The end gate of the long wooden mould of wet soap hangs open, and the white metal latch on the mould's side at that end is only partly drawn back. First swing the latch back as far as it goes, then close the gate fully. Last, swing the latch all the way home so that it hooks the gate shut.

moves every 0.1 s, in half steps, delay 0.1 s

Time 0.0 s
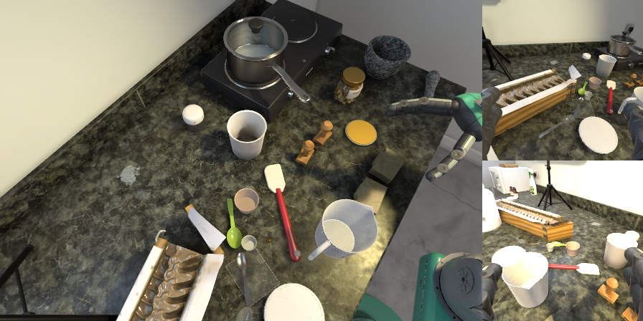C561 R583619327409534476473495596126t500425646i512574647m488574647e658554297 L514612204454534582587496550126t500575645i512426647m488426647e597552157

hold
R492502501499500498500t500506500i500494500m500494500
R479504498498502494500t500512500i500489500m500489500
R461506496495502491500t500511500i500489500m500489500
R441508494492504488500t500510499i500490499m500490499
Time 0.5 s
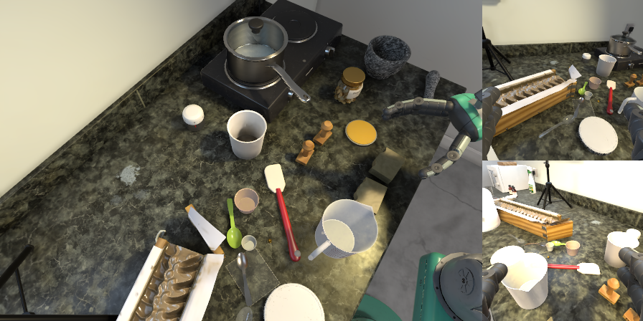C561 R577620326410538476474499597109t500436646i512562647m488562647e654553296 L514612204454534582587496550126t500575645i512426647m488426647e597552157

R422510492489504485500t500507500i500489500m500489500
R407514490488506481500t500506500i500489500m500489500e417490491
R398516489487508479500t500505500i500488500m500488500e408492488
R397516487487508479500t500506500i500489500m500489500e408494488
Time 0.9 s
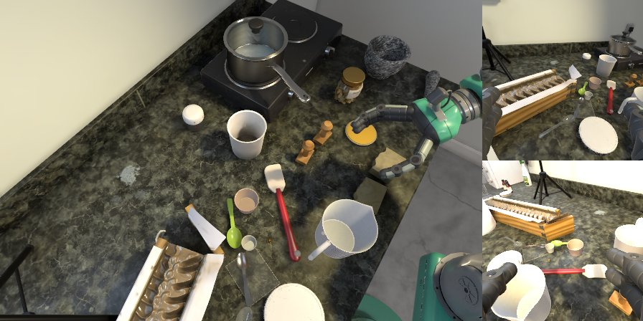C561 R559623324415547476478510597091t500443646i512551647m488551647e637551295 L514612204454534582587496550126t500575645i512426647m488426647e597552157

R396518489486508477500t500507500i500489500m500489500
R396518489486506477500t500508500i500488500m500488500
R394516490487506479500t500509500i500488500m500488500
R394516490489508478500t500509500i500488500m500488500
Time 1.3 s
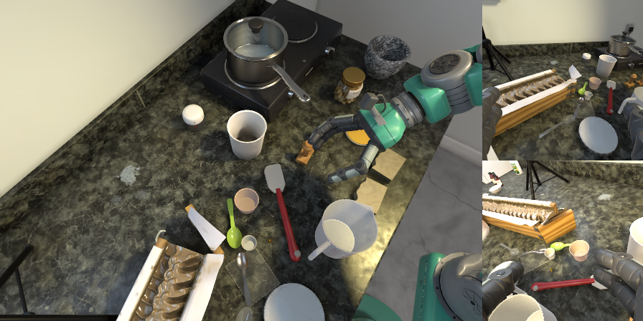C561 R536627322423558473484524596069t500452646i512538647m488538647e615552294 L514612204454534582587496550126t500575645i512426647m488426647e597552157

R396516489489508478500t500509500i500488500m500488500e398514489
R394516490487508479500t500509500i500495500m500495500e397520493
R394518490485508480500t500511500i500494500m500494500e401524500
R392516491487508479500t500512500
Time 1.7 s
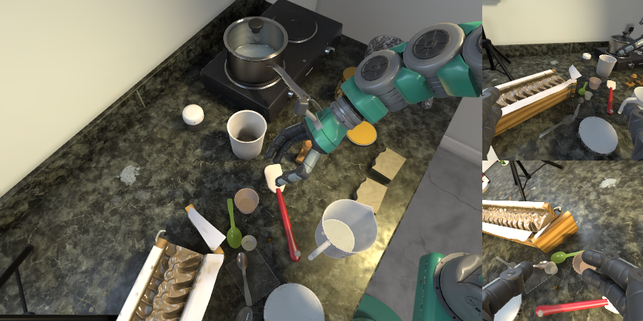C561 R514631319433568470494535594048t500463646i512528647m488528647e592555293 L514612204454534582587496550126t500575645i512426647m488426647e598552157

R394518492487508479500t500508500i500499500m500499500
R394518492488508481500t500507498i500493498m500493498
R394518492486508481500t500503500i500499500m500499500
R396516491486508481500t500505499i500497499m500497499
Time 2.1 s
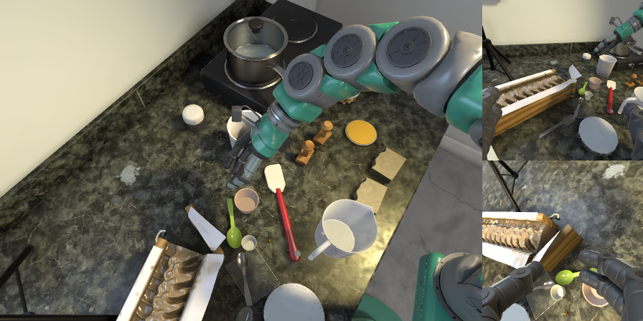C561 R490635317444575466505544590033t500473645i512523646m488523646e573563299 L514612204454534582587496550126t500575645i512426647m488426647e598552157

R409516491488506483500t500501501i500502501m500502501
R422514493489506487500t500501500
R434512496490506489500
R439512499490504489500
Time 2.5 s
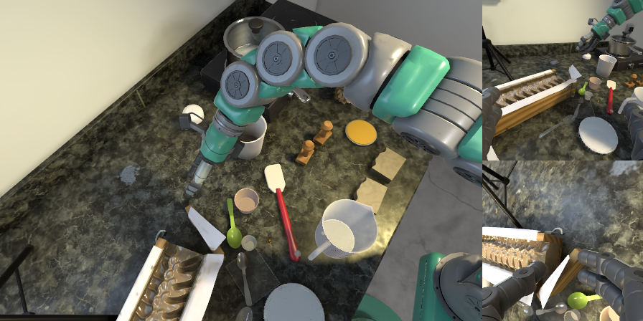C561 R473638315452579462514550586033t500474645i512524647m488524647e560572309 L514612204454534582587496550126t500575645i512426647m488426647e597552157

R445512499490504489500
R451510497490506489500
R455508496490504489500e454548553
R449518493492504488500e443552544
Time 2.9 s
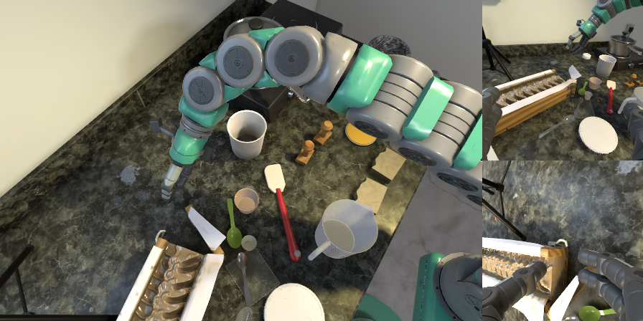C561 R462640313460581458522553582033t500474645i512525647m488525647e550582322 L514612204454534582587496550126t500575645i512426647m488426647e597552157

R443534487492504488500e431560528
R445548480491504486500e429568514
R455558477491506486500
R466558473492506488500
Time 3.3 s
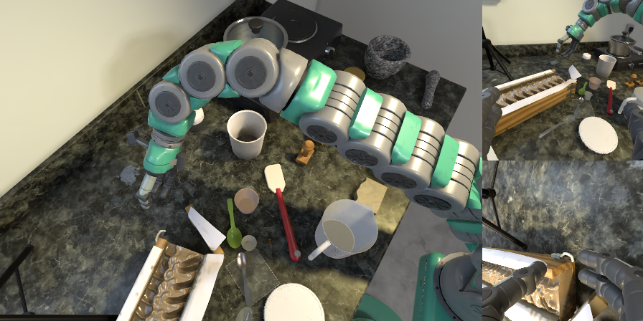C561 R451650309467582454530556577033t500474645i512525647m488525647e535598326 L514612204454534582587496550126t500575645i512426647m488426647e597552157

R474558473492504488500
R479552475492502488500
R485540480493502492500
R490524489496502495500
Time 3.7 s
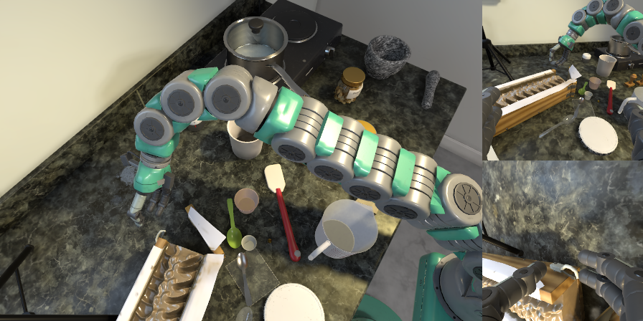C561 R446661304473582450537557573033t500474645i512525647m488525647e526610326 L514612204454534582587496550126t500575645i512426647m488426647e597552157

R496512495
hold
hold
hold
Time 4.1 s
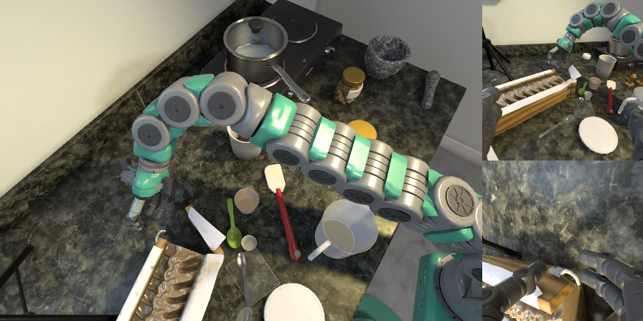C561 R446662303473582449538557573033t500474645i512525647m488525647e525612326 L514612204455534582587496550126t500575645i512426647m488426647e597552157

R501512496
R499526492
R500538487500502500500e506500492
R500542487
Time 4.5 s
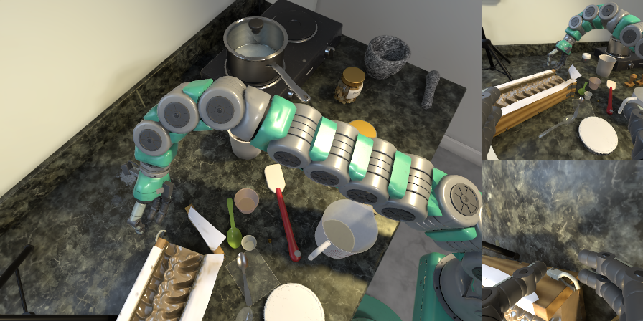C561 R446667301473582449538557573033t500474645i512525647m488525647e526611325 L514612204455534582587496550126t500575645i512426647m488426647e597552157

R505538482
R509522476
R511510475
R510500480
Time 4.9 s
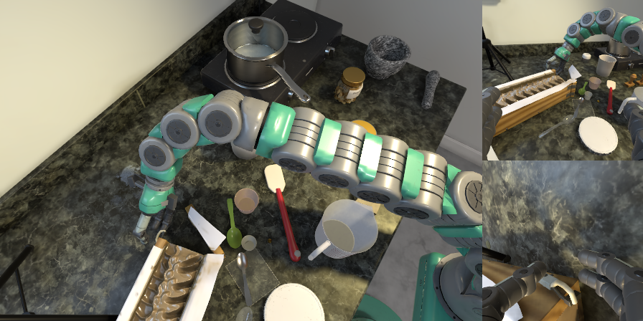C561 R447673297473582449538558572033t500474645i512525647m488525647e528608320 L514612204455534582587496550126t500575645i512426647m488426647e597552157

R506496486
R503486489
R499480492
R499480496
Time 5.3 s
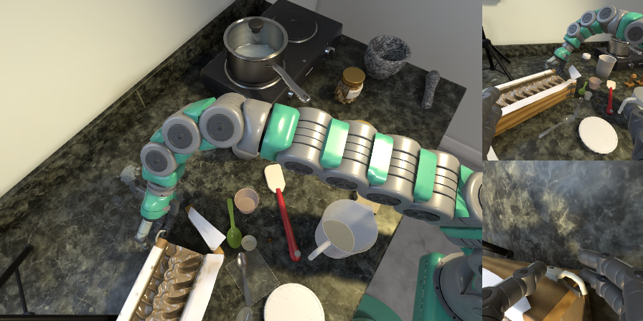C561 R448671294473582449538557572034t500474645i512525647m488525647e529605318 L514612204455534582587496550126t500575645i512426647m488426647e597552157

R499482496
R499484498m500499499
R499486498
R500490500
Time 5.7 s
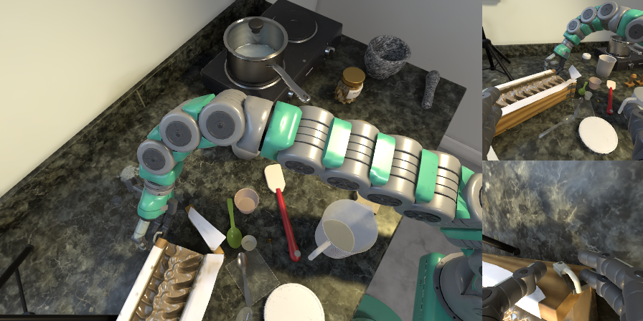C561 R448667293473582450538557572034t500474645i512525647m488525647e529604318 L514612204455534582587496550126t500575645i512426647m488426647e597552157

R500494500
Rm500497499
Rm500496499
Rm500495499
R501498504m500494499
R500500515
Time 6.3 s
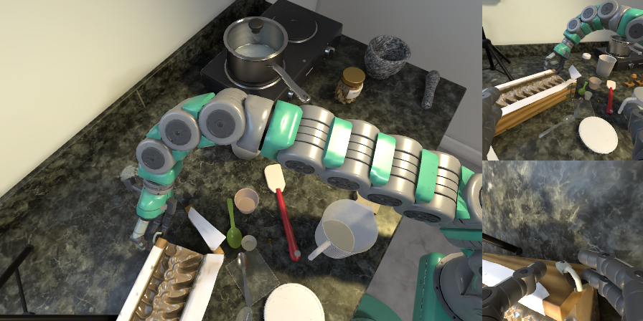C561 R448667294473582449538558572035t500474645i512525647m488527647e529604318 L514612204454534582587496550126t500575645i512426647m488426647e597552157

R501502529m500494499
R510500549m500495499
R521496565499504498500m500500499
R536496566500510500500m500502500e538474532
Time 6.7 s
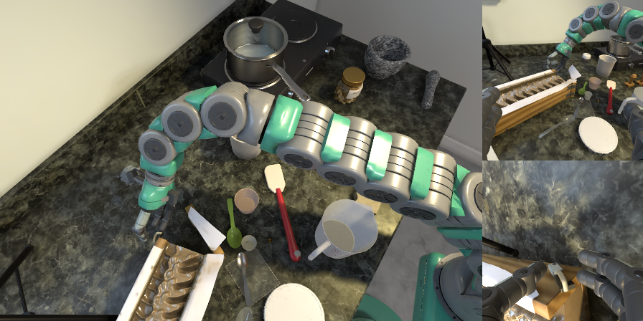C561 R449666302473582450539557572032t500474645i512525647m488522646e530604324 L514612204455534582587496550126t500575645i512426647m488426647e597552157

R549496562500514500500
R564496563502518499500m500502501
R571498565500520500500
R579500557499522498500
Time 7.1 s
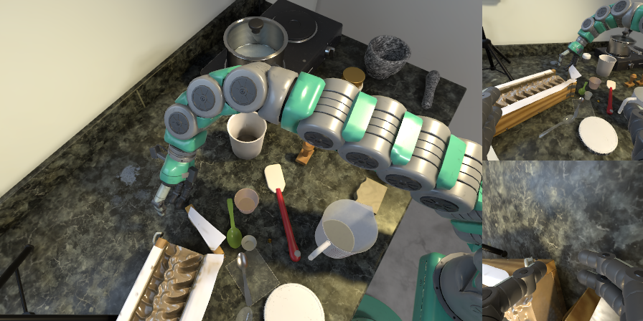C561 R461665316466582453547558567033t500474645i512525647m488524646e543592326 L514612204455534582587496550126t500575645i512426647m488426647e597552157

R586502544501522497500
R578506515501516497500
R559508481502510499500
R535508459
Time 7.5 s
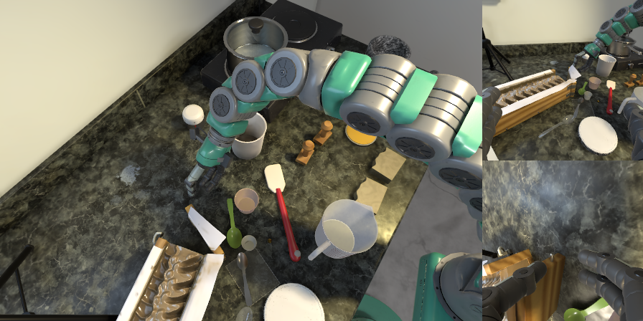C561 R478666323460581458556558559033t500474645i512525647m488524647e555581321 L514612204455534582587496550126t500575645i512426647m488426647e597552157

R509506455
R481502462501494497500
R463502470499488498500
R452502474499482498500
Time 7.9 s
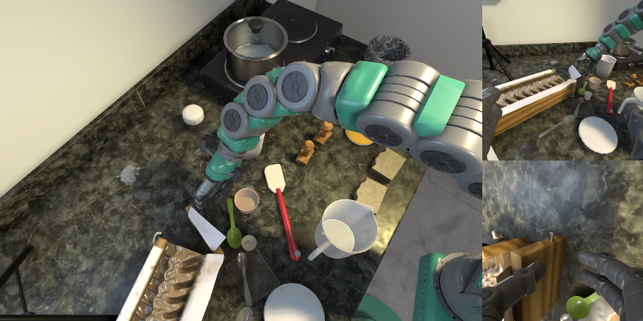C561 R478668314461582458555557561033t500474645i512525647m488524647e552581316 L514612204455534582587496550126t500575645i512426647m488426647e597552157

R447500473500478500500
R452502469500476500500
R456500468501478502500
R465500469499482503500
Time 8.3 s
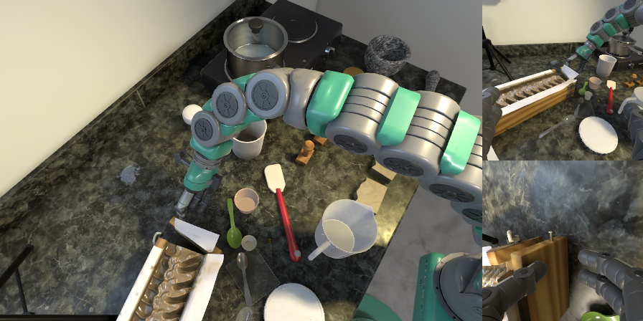C561 R467667307469583453545556569033t500474645i512525647m488524647e542589318 L514612204454534582587496550126t500575645i512426647m488426647e597552157

R478498478498488501500
R487502485498494501500
R494502489
R498498492
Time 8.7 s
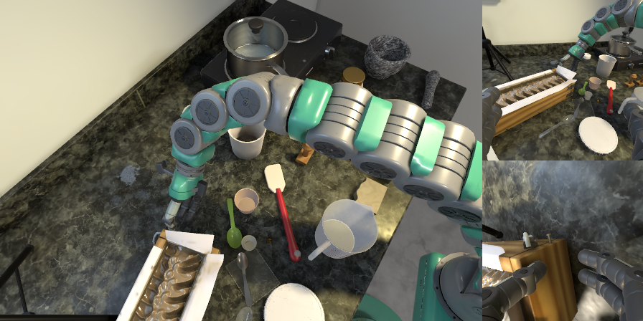C561 R463668303473582450539557572032t500476645i512525647m488524647e539592318 L514612204455534582587496550126t500575645i512426647m488426647e597552157

Rt500498501
R499500496t500496501
hold
Rt500494502
R497498505502500499500
R495496516504500499500t500493502
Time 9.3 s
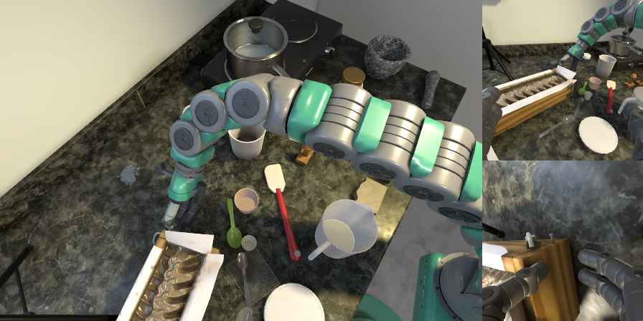C561 R463667303473582449539557572030t500478645i512525647m488524647e539592319 L514612204454534582587496550126t500575645i512426647m488426647e597552157

R481492521507500496500t500494502
R464486518512500492500t500498500
R457488503513500494500t500502499
R464496480511500494500
